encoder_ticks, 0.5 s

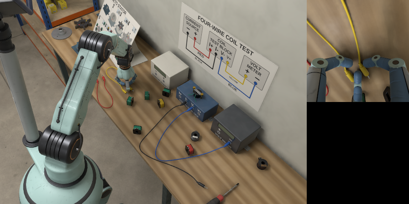R joints -34 44 88 -7 41 95, 444 321 9, 0 0 -100, 56 -83 0, 25, tips 0 -20 133, 18 10 132, -18 10 133. Torso joints 265. Base. Camera -86 -629 1173, 38 51 -77, 80 -60 0
1659,2547,3049,1968,2516,3134,25,0,-20,133,18,10,132,-18,10,133,265,0,0,2048

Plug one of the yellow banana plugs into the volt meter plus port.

1660,2560,3049,1966,2502,3135,11,0,-13,133,11,7,133,-11,6,133,265,0,0,2048
